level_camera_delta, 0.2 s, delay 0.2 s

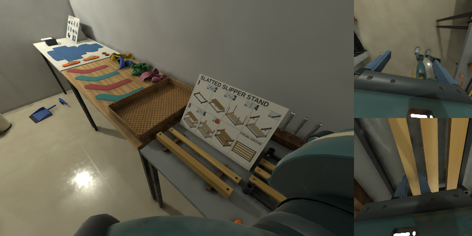R 437 565 285, -1 100 1, -70 0 -72, 27. L -447 264 113, 0 100 0, 90 0 43, 110. Base. Camera 1417, 0 67 74, 100 0 0

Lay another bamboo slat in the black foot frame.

R500506500500500499489 L500500500 B500500500
